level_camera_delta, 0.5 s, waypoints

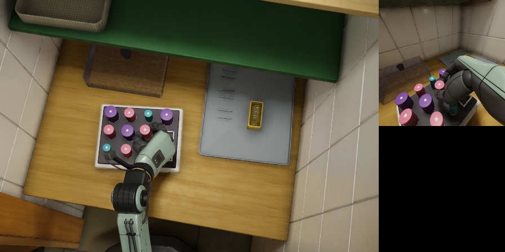R -122 1303 331, -33 77 55, 85 0 52, 11, tips 21 36 148, 23 77 150, 8 54 77, -14 51 68. Base. Camera 2273, 0 97 26, 100 0 0

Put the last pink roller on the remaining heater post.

R501530500500500500489t501509498i500491498m500499500r500500499 B500500500
